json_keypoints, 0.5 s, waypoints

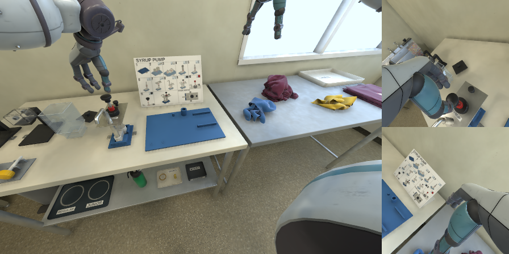R 602 -621 410, 0 0 -100, 100 0 0, 119, tips 21 -14 152, 30 130 154, 6 130 155. L 820 0 249, -1 0 -100, -71 -70 1, 40, tips 22 -30 153, 33 -84 154, 9 -97 158. Base. Camera 222 -46 477, 62 -40 -68, -54 -84 0
{"right": {"points": [602.5, -621.1, 530.0, 532.6, -621.1, 410.2, 671.6, -621.1, 409.8], "thumb": [21.3, -13.6, 151.9], "index": [29.9, 129.6, 153.6], "middle": [5.7, 130.3, 154.5]}, "left": {"points": [820.8, -0.4, 369.1, 798.1, -21.5, 249.3, 841.0, 20.9, 248.9], "thumb": [21.6, -29.8, 152.7], "index": [33.5, -84.1, 154.2], "middle": [9.2, -97.2, 158.5]}, "base": [0.0, 0.0, 0.000]}

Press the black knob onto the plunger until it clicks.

{"right": {"points": [600.6, -621.3, 531.3, 531.1, -621.3, 411.3, 670.1, -621.3, 411.2], "thumb": [21.2, -13.5, 151.9]}, "left": {"points": [760.7, -0.9, 419.1, 736.4, -23.8, 299.0, 784.0, 23.3, 299.1], "thumb": [21.0, -24.8, 152.5], "index": [33.4, -90.7, 154.2], "middle": [9.1, -91.7, 154.7]}, "base": [-0.1, -0.1, 0.000]}
